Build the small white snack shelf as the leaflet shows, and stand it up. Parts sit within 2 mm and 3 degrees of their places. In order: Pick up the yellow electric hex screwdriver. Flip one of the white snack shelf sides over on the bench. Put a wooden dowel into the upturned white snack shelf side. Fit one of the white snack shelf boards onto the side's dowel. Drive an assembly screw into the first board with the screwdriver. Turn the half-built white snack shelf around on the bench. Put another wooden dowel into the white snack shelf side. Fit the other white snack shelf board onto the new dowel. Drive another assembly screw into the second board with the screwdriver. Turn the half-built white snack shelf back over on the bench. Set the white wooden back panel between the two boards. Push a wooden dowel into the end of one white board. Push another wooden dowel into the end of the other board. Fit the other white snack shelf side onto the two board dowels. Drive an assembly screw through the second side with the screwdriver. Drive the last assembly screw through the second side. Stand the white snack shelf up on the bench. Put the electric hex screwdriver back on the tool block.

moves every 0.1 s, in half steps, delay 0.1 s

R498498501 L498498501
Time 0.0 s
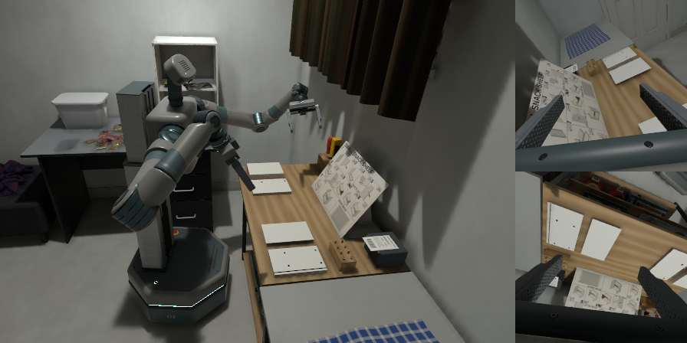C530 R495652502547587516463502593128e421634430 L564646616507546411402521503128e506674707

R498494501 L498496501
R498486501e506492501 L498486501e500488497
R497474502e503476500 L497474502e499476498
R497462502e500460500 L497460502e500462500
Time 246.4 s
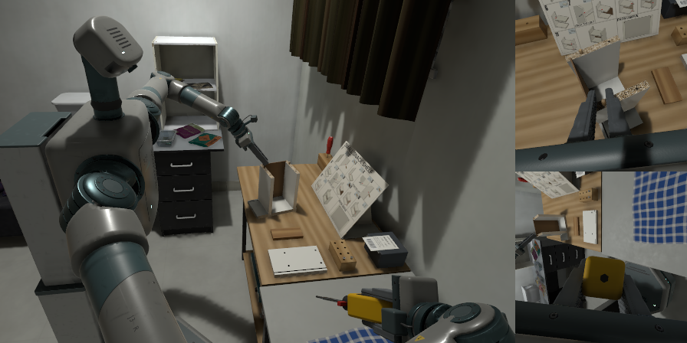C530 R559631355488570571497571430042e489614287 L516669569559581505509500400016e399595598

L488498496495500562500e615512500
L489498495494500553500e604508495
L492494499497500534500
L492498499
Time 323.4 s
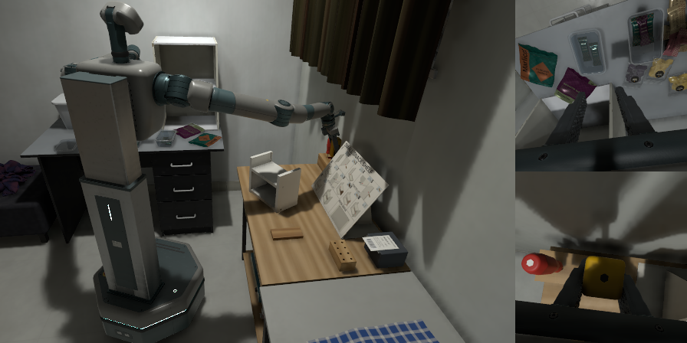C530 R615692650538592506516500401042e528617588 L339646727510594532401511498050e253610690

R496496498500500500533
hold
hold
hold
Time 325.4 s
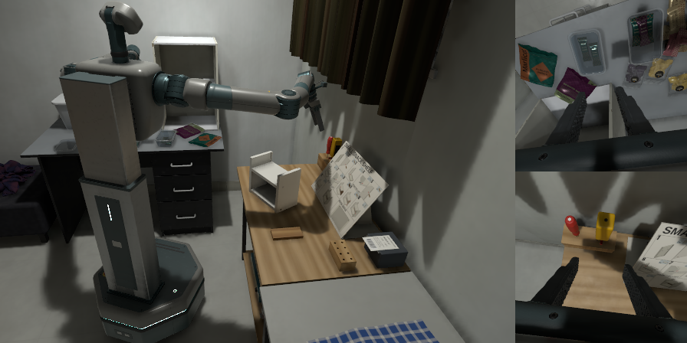C530 R585654645538592506516500401075e532598561 L339646727510594532401511498050e254610690

hold
hold
hold
hold
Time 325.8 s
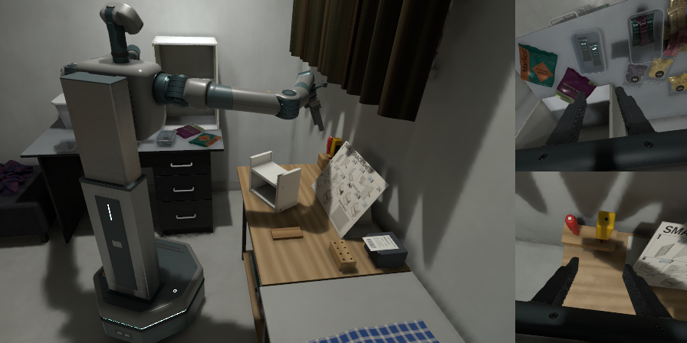C530 R585654645538592506516500401075e532599561 L340646727510594532401511499050e254610690

hold
hold
hold
hold
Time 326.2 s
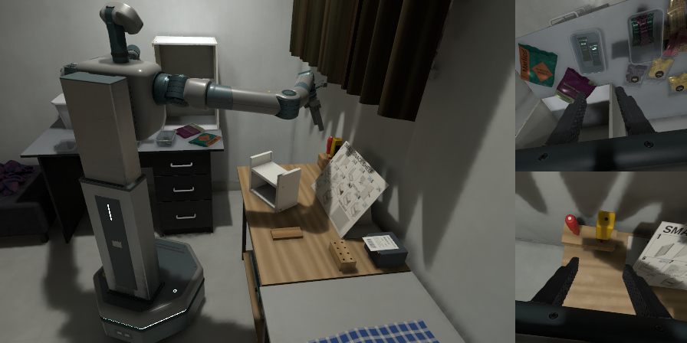C530 R585654645538592506516500401075e532599561 L339646727510594532401511498050e254610690

hold
hold
hold
hold
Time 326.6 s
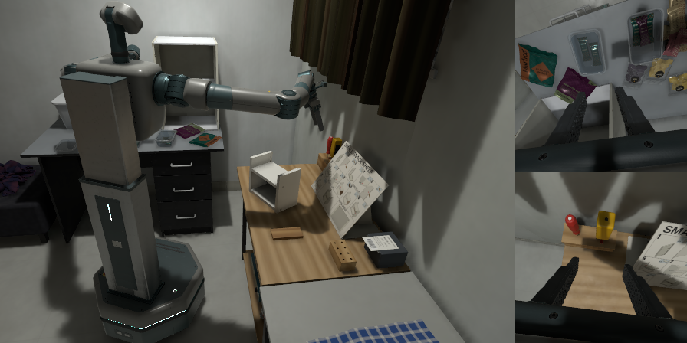C530 R585654645538592506516500401075e532599561 L339646727510594532401511498050e254610690

done
